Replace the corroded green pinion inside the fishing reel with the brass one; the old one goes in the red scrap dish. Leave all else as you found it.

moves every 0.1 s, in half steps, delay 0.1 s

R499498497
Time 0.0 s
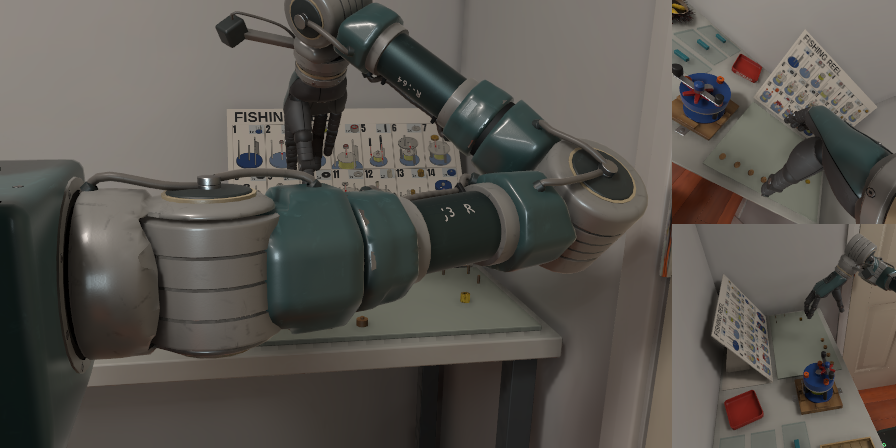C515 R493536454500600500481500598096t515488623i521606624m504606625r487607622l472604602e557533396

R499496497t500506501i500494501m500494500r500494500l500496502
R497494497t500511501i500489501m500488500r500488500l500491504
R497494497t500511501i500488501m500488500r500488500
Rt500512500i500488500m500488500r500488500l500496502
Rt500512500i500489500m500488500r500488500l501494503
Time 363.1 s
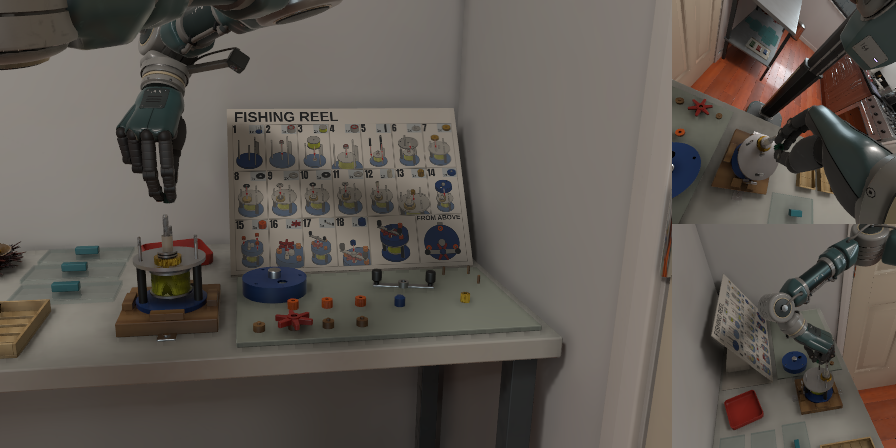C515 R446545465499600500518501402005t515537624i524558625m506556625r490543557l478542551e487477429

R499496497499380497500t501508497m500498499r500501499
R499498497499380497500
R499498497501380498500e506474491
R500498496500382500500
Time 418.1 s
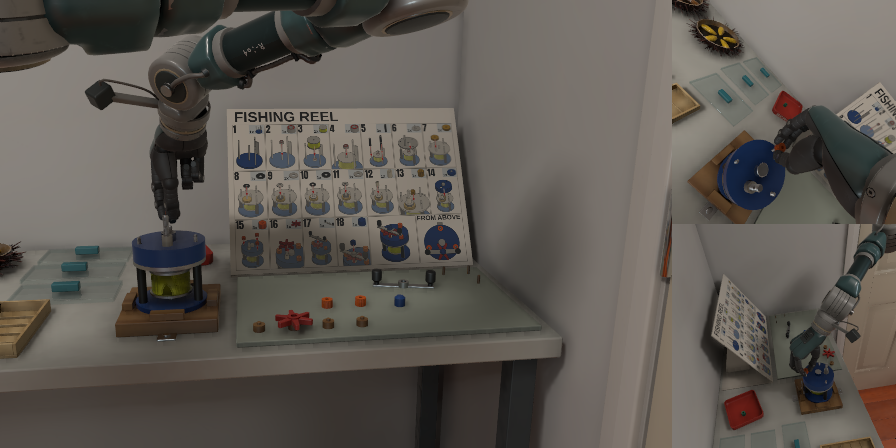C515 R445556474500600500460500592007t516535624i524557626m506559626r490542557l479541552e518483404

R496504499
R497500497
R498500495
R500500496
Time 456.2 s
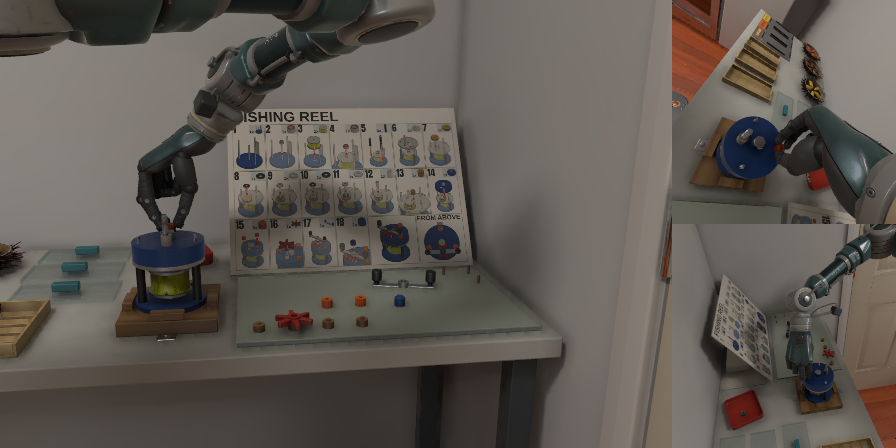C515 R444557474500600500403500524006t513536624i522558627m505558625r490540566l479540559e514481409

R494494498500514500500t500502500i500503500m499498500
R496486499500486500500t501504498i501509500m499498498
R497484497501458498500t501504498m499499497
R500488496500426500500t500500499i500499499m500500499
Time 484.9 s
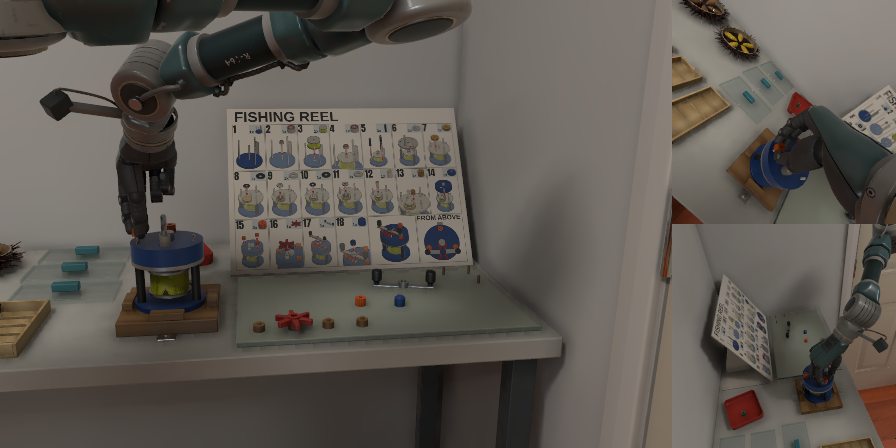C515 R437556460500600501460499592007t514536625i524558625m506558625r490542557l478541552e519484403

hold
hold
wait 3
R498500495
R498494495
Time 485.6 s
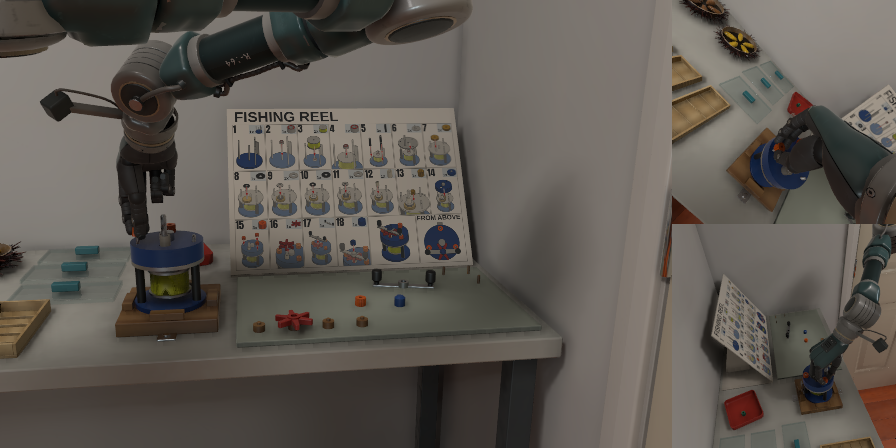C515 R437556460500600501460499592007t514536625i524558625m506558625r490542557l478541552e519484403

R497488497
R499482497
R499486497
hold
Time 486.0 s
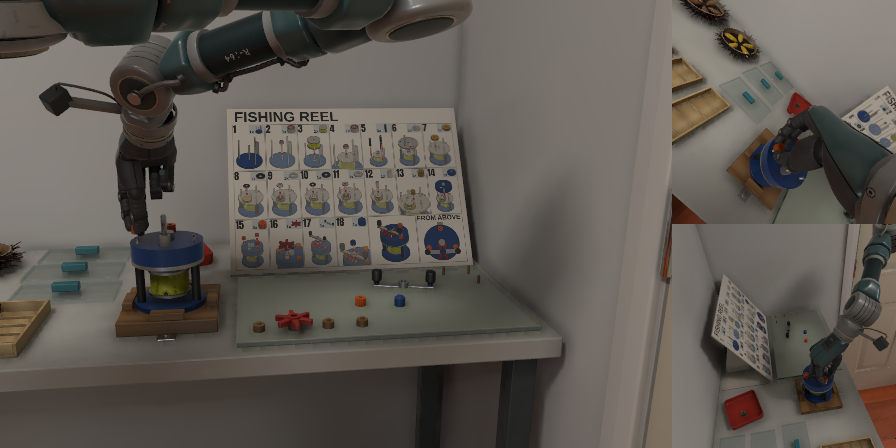C515 R437554460500600500460500592007t515536625i524558625m506558625r490542557l478541552e519483402

hold
hold
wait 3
R497506497t502509497
R497512497
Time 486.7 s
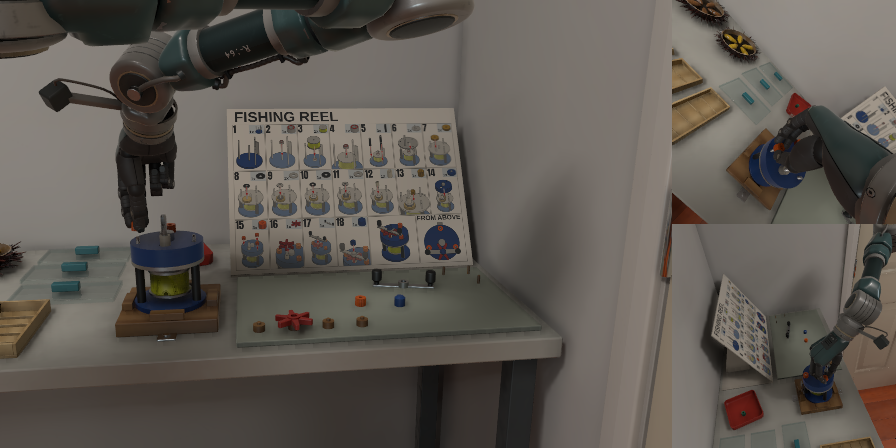C515 R437554460500600500460500592007t515536625i524558625m506558625r490542557l478541552e519483403

R497510497
R496504499
R497500497
R498500495
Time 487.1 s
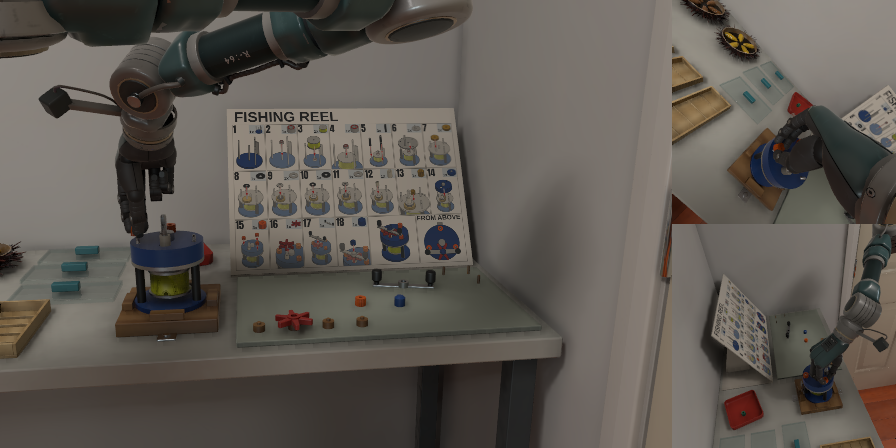C515 R437556460500600500460500592007t516536625i524558625m506558625r490542557l478541552e519484403

R500500496
R501502496
R501502498
R500500500
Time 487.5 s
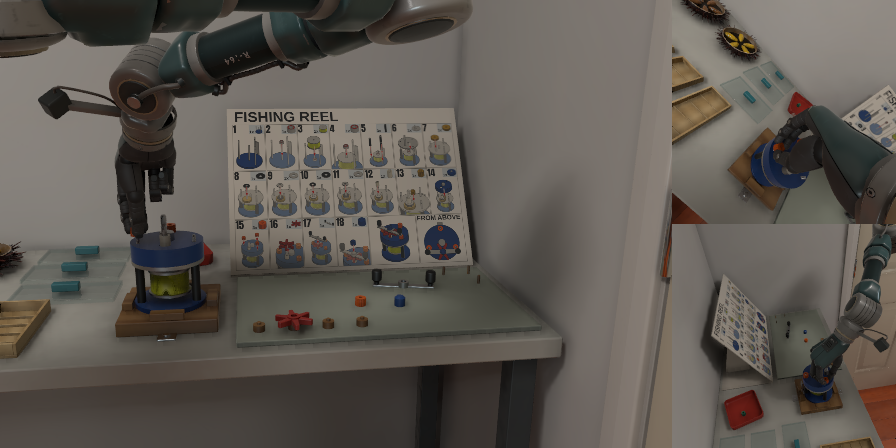C515 R437556460500600500460500592007t516536625i524558625m506558625r490542557l478541552e519484403

R497500501
R497500501
R496500499
R494500498
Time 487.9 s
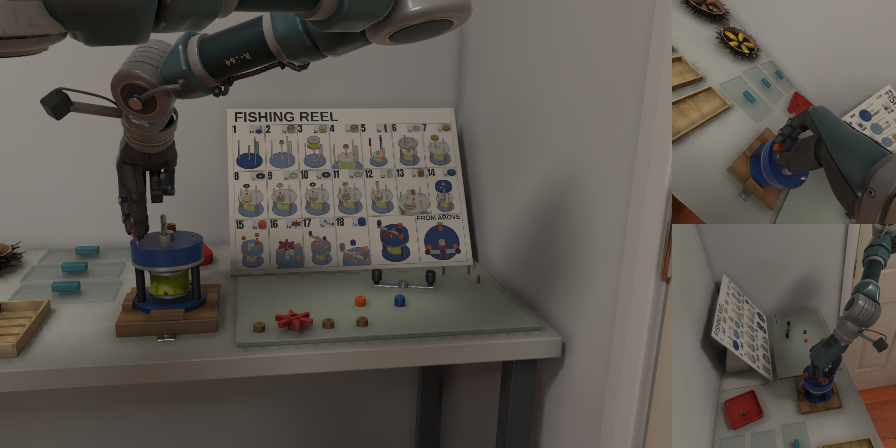C515 R437556460500600500460500592007t516536625i524558625m506557625r490542557l478541552e519484403

hold
R497500497
R498500495
R498502495
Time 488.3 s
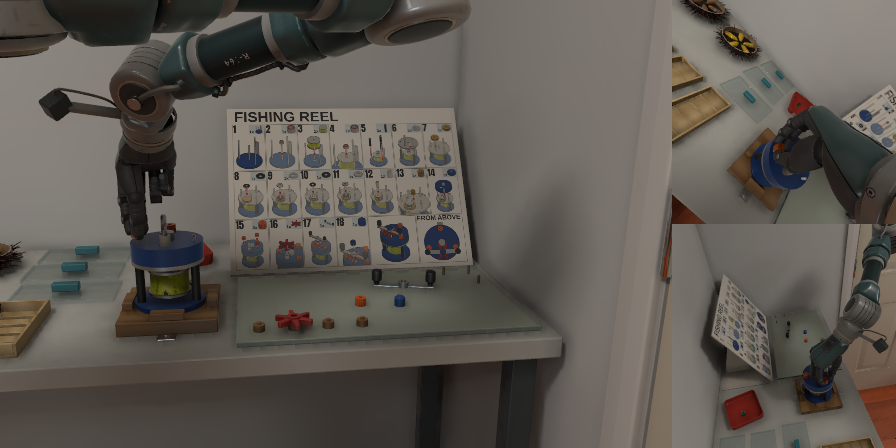C515 R437556460500600500460500592007t516536625i524558625m506557625r490542557l478541552e519484403

R500502496
R501500498
hold
R498500499
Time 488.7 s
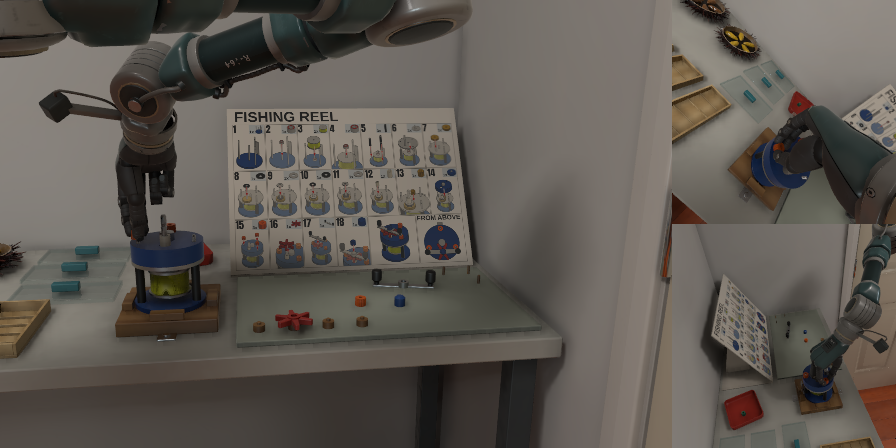C515 R437557460500600500460500592007t516536625i524558625m506557625r490542557l478541552e519484403

R496502499t500509498
hold
hold
R498500499
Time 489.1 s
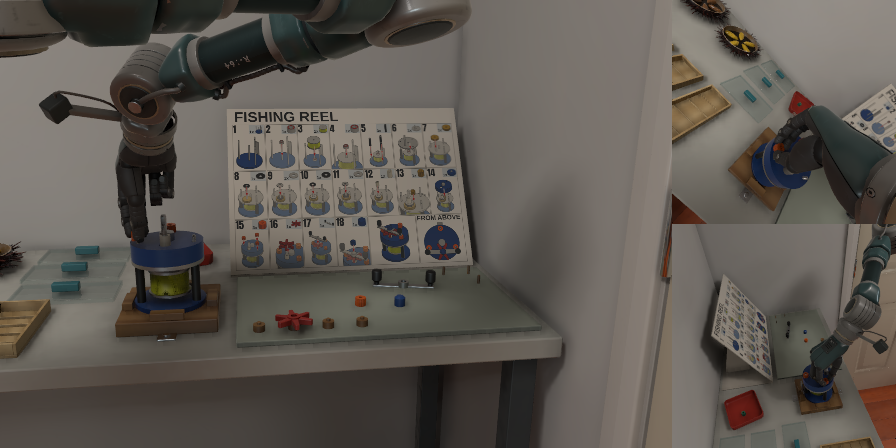C515 R437557460500600500460500592007t515535625i524558625m506557625r490542557l478541552e519484403

hold
hold
hold
hold
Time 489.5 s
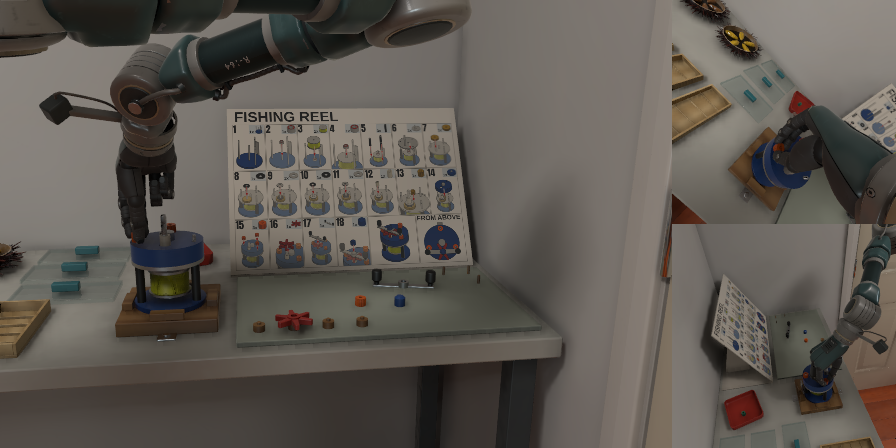C515 R437558460500600500460500592007t515535625i524557625m506556625r490542557l478541552e519485403

hold
R498500499
R498502499500504500500
R498502499500528500500e491502511
R499502497501554498500
R497502497501570498500
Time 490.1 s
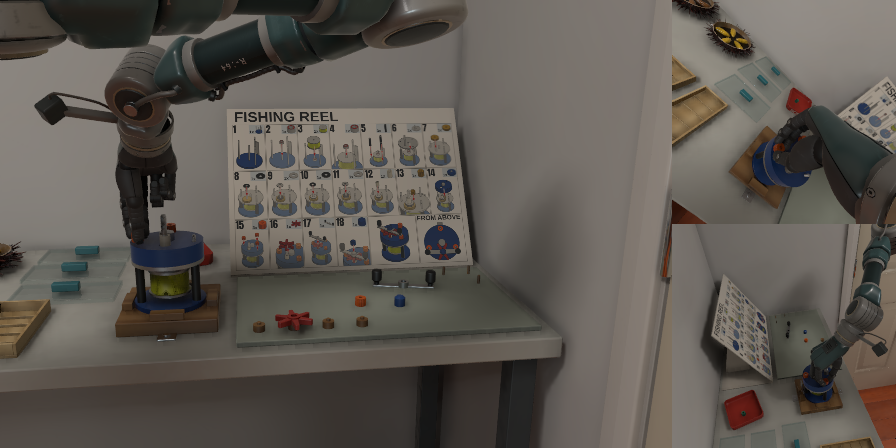C515 R437558460500600500477500597007t515535625i524557625m506556625r490542557l478541552e517485406

R498502499500574500500
R499502497500574500500e452500550
R499500497501572498500
R499502497501572498500i500498500m500498500
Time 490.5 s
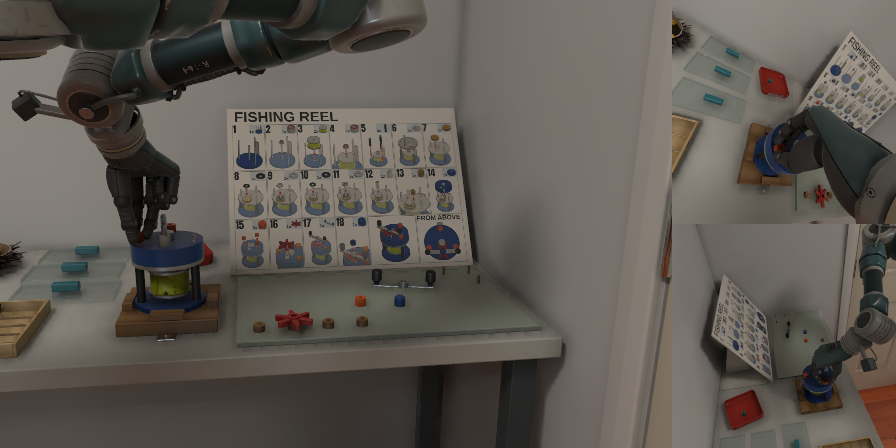C515 R437558460499600500521500598007t515534625i524557625m506556625r490542557l478541552e510486413

R499502497501568498500
R499500497501546498500
hold
hold
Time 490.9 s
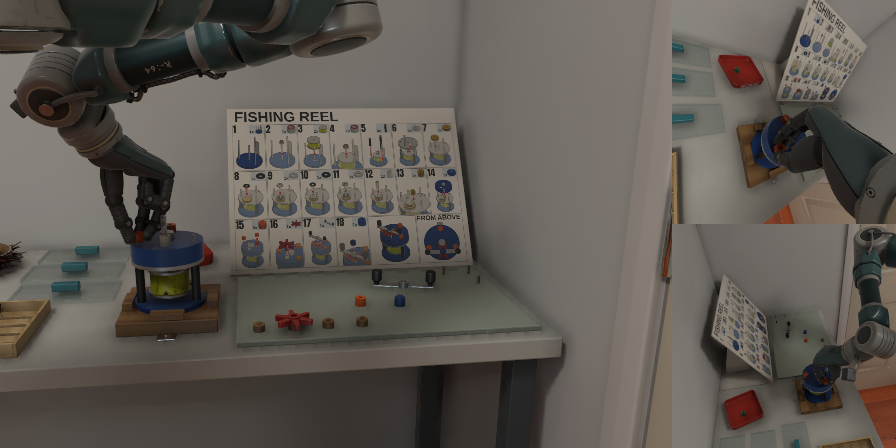C515 R437558459500600501556499583007t514535625i524557626m506557626r490542557l478541552e500487422

hold
R498502499t501505498i500499499m500499499
Rt499500500i500499500m500499500
Rt500499500i500501500m500501500
Rt500499500i500502500m500502500
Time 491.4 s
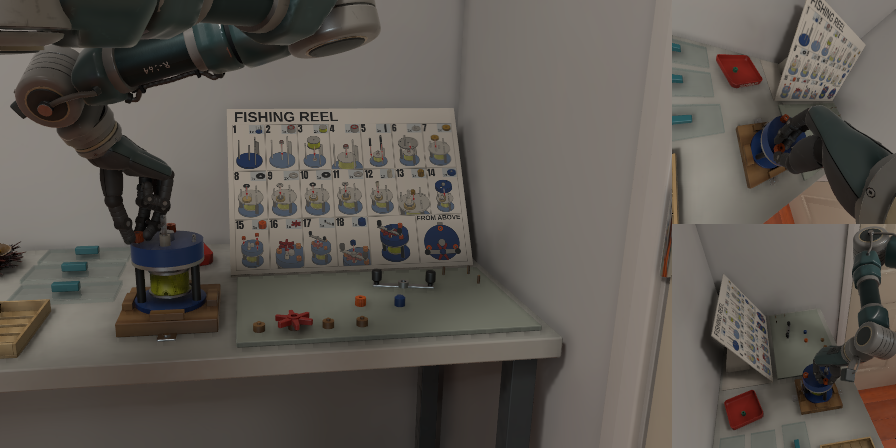C515 R437558460500600501556499583010t513533625i524557626m506557626r490542557l478541552e500487422

Rt500499500i500503500m500503500
Rt500498500i500504500m500503500
Rt501496499m500503500
Rt501497500r500500501l500500501
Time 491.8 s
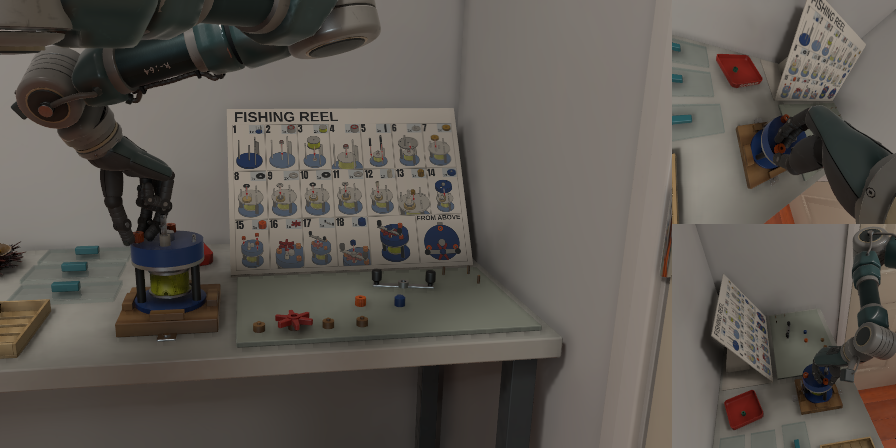C515 R437558460500600501556499583016t514530625i524561625m506561626r490542557l478541552e500487422

Rt501500500r500499504l500499504
Rt501502500l500499503
Rt501503499r500500504l500500503
Rr500501503l500500503
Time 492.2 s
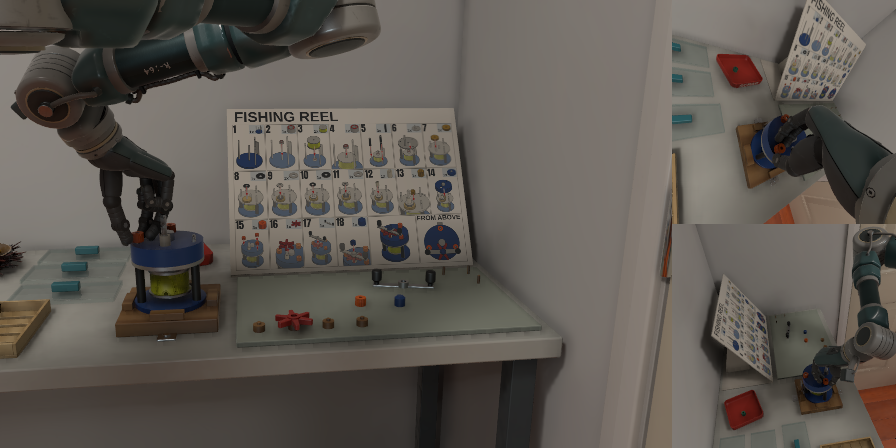C515 R437558460500600501556499583016t515531625i524562625m506562626r490541561l478540556e500487422

Rr500500502l501500502
Rr500500502l501500502
R499494497
R499484497r500499501l500499501
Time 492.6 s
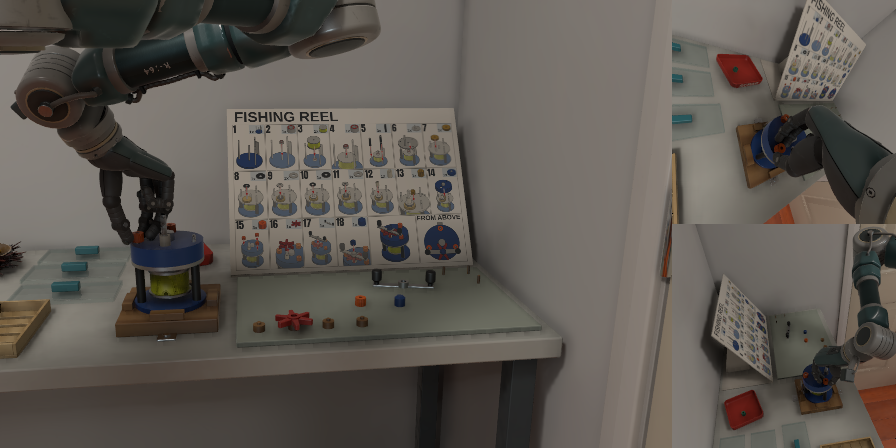C515 R437558460500600501556499583015t515532624i524562625m506562626r490542564l479540559e500487422

R496478499498500499500r500499501
R492480499499500497500
R491488501498480495500r500499501
R494496500497444492500
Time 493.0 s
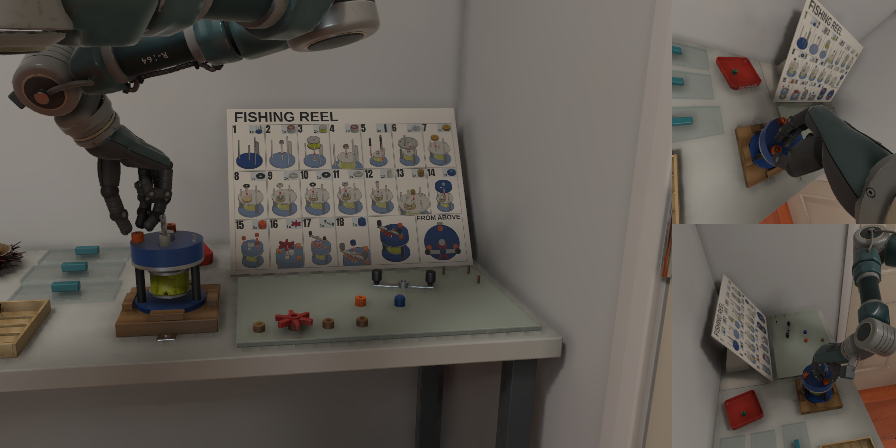C515 R436554460502600500553499585015t515532624i524562625m506562626r490541565l478539559e500485422

R497498497496416494500
R500498494495406496500
R500498494493404495500
R498500495491402494500e552488446
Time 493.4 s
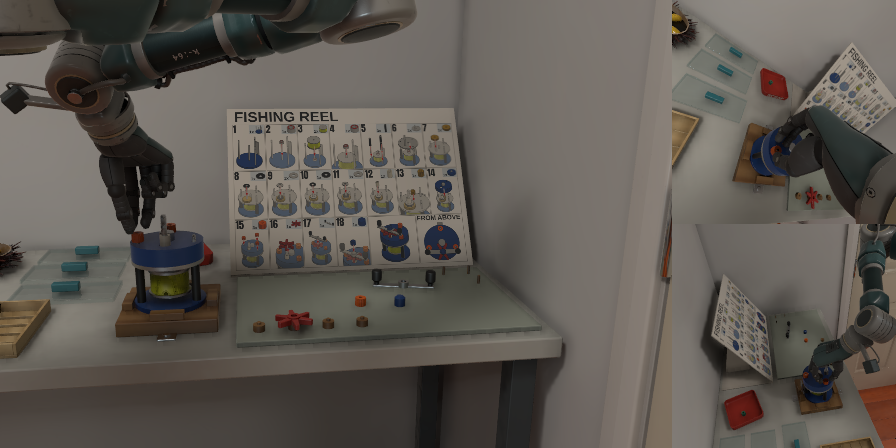C515 R436554460507600498494502600015t515532624i524562625m506562626r490540566l478539559e511484412

R495498496494422498500
R496496499498460499500
R498498499500488500500
hold
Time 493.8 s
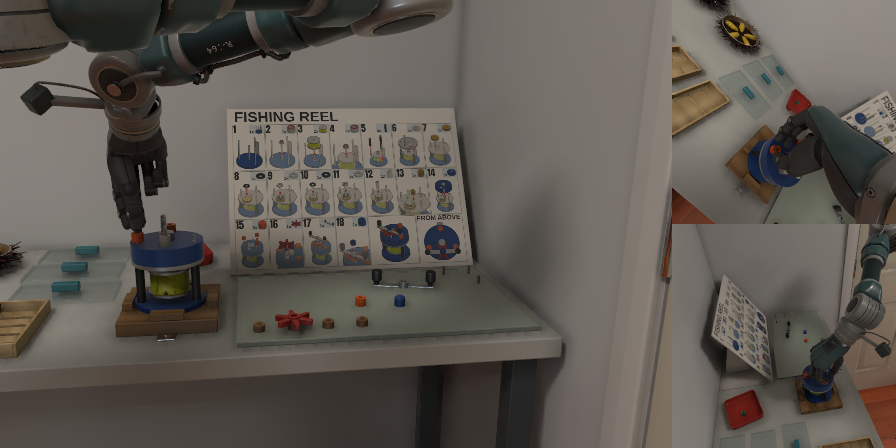C515 R436554460510600499460505592015t515532624i524562625m506562626r490540566l478539559e515482407

hold
Rt500502500i499498500m499498500
hold
R497498497
Rt500502500i499498500m499498500
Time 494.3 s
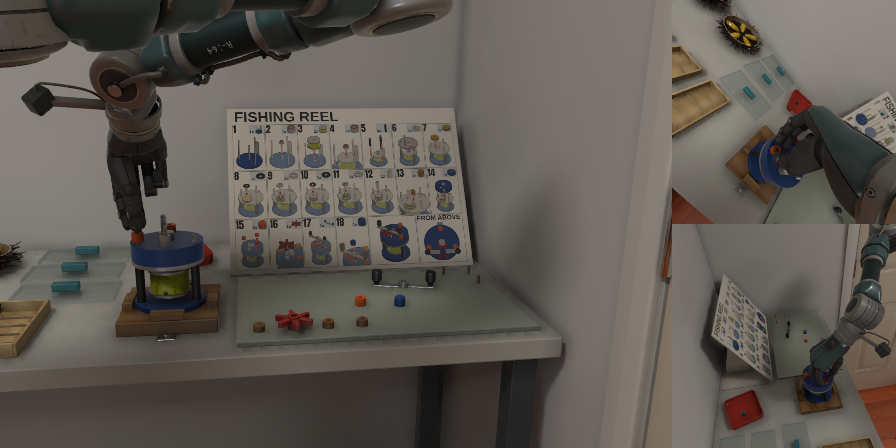C515 R436554460510600499460505592011t515534624i523560625m505560626r490540566l478539559e516482407

Rt500503500
Rm499498500
Ri499498500m499498500
Rm499498500
Rm500498500
Ri499500500
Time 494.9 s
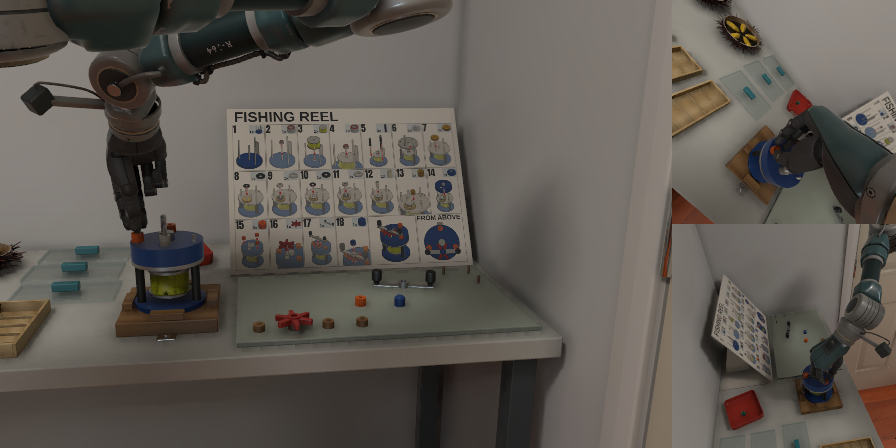C515 R436554460510600499460505592005t515536624i521557625m504556626r490540566l478539559e516482407

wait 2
R500508496
R500516496500504500500
R500514496502522501500
R497506497504546500500m500500499
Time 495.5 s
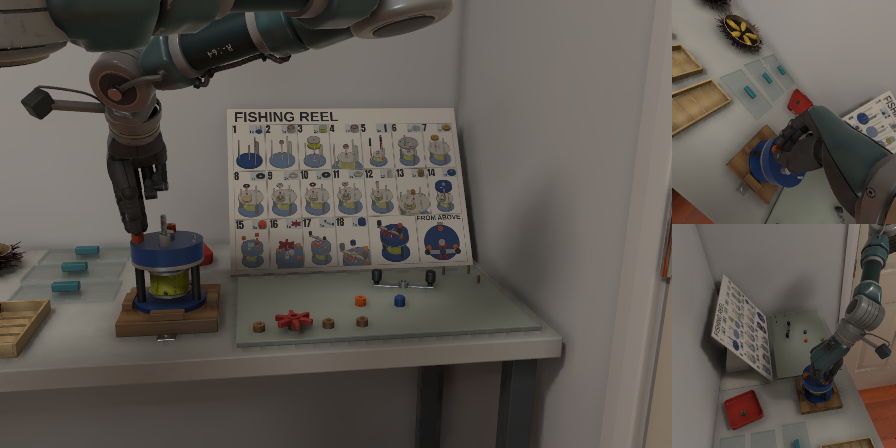C515 R436556460509600499462505592005t515536624i521557626m504556626r490540566l478539559e515483408

R497504497508580497500e454504550
R498504499510608497500t500501500i500499499m500499499
R497504501512622496500i500498499m500498499
R499504502512626496500t501502501i500498500m500497500
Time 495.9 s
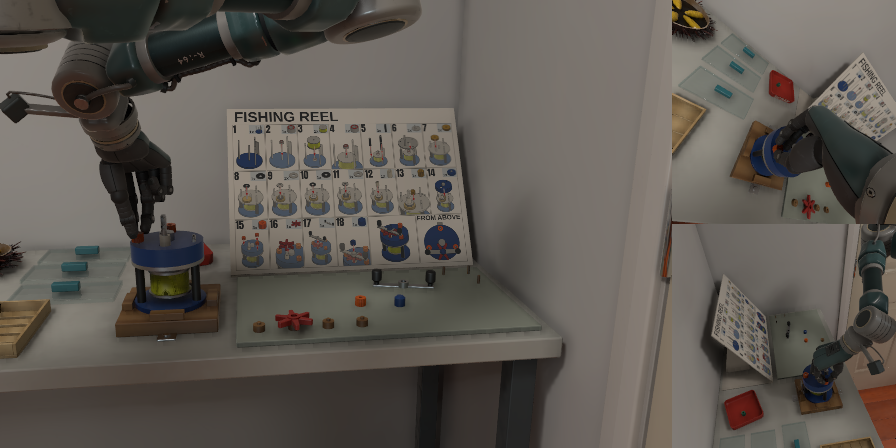C515 R436556460509600498520500598006t514536624i521557625m504556625r490540566l478539559e502485420

R498502499512626496500t501504500i500498500
R501504498512628496500t502505500m500497501
R501504498512628496500
R503504499512628496500
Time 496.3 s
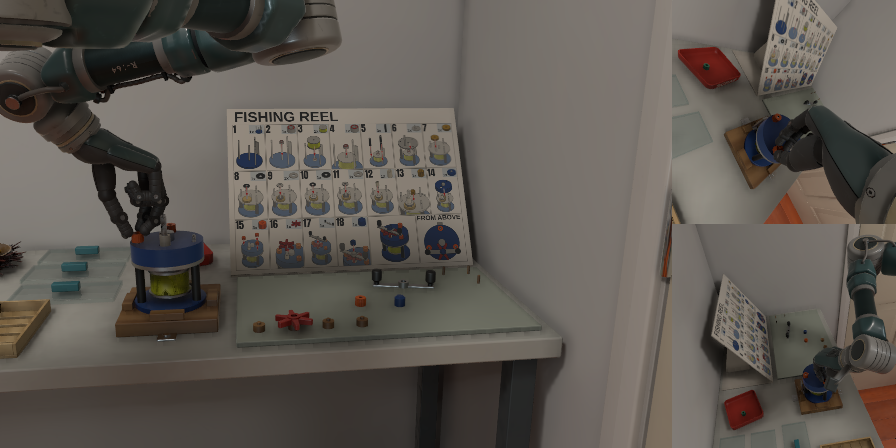C515 R436556460509600499588493547005t515536626i521556625m504555626r490540566l478539559e485492430

R503504499512626496500t501501498i500501500m500501499
R503504499512628496500t500502496i500502500m501502497
R501504498514628497500t501502495i499503500m501503497
R501502498513628499500t501503496m501501498
